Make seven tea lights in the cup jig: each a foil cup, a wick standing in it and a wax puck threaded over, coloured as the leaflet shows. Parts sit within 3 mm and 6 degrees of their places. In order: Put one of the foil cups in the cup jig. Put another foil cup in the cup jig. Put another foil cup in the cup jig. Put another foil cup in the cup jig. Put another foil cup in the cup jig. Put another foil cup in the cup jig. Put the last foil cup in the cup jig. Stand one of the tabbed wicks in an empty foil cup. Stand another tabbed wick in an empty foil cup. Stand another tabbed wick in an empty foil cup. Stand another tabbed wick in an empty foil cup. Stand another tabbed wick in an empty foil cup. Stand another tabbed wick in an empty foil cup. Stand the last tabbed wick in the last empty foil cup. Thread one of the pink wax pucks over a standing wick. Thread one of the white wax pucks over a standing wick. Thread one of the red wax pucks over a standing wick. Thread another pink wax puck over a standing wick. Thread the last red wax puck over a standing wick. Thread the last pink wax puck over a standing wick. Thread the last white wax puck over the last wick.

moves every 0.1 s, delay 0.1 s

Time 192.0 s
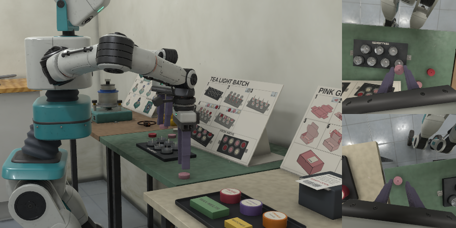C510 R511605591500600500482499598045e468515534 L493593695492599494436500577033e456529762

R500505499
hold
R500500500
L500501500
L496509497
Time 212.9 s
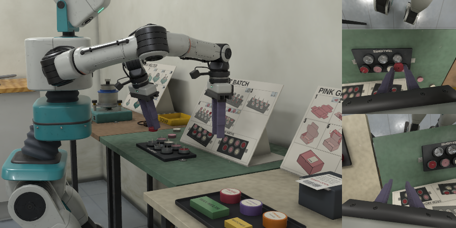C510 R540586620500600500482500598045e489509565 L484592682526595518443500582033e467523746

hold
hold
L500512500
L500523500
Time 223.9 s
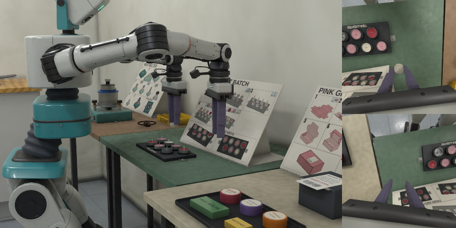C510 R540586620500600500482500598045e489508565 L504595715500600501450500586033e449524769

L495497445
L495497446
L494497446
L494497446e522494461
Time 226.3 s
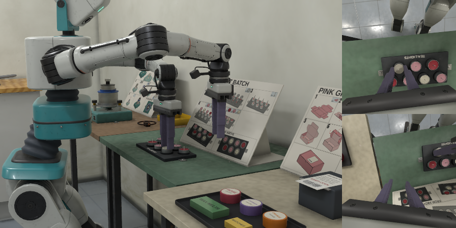C510 R540586620500600500482500598045e489509565 L497605654500600500450500587033e474529725

hold
L499497500
L496486500
L492473500
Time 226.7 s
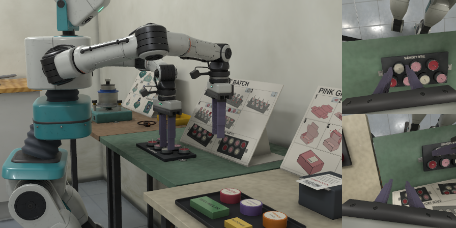C510 R540586620500600500482500598045e489509565 L497604654500600500450500587046e474529725

L483462500
L476458499
L476463500
L480472500
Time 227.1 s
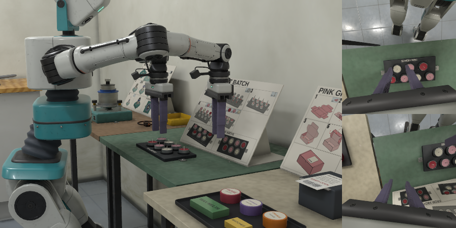C510 R540586620500600500482500598045e489509565 L489588653501600500450501587046e474522727

L489485500
L496496500
hold
hold
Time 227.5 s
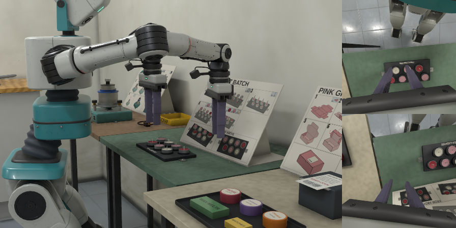C510 R540586620500600500482500598045e489509565 L485582653500600500450500587046e473517727

hold
hold
hold
hold
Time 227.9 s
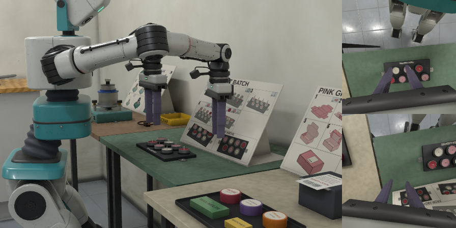C510 R540586620500600500482500598045e489509565 L485582653500600500450500587046e473517727

hold
hold
hold
hold
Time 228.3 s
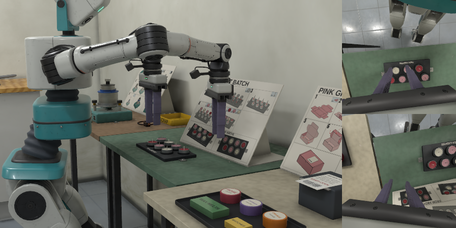C510 R540586620500600500482500598045e489509565 L485582653500600500450500587046e473518727

done
